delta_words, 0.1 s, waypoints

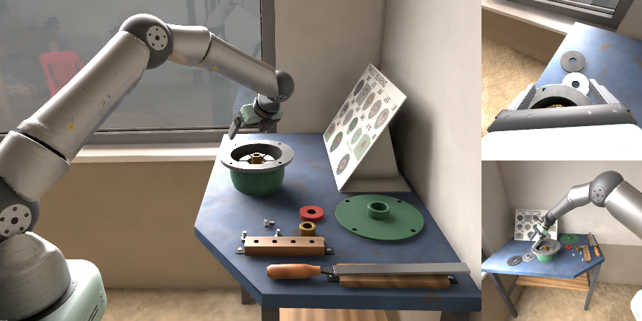R 5 414 1117, -34 73 60, 89 4 46, 107. Camera 553, -2 41 91, 100 5 0

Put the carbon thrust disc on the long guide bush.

R left 21 down 53 away 108 tipnear 6 cw 17 tipright 4 open 3
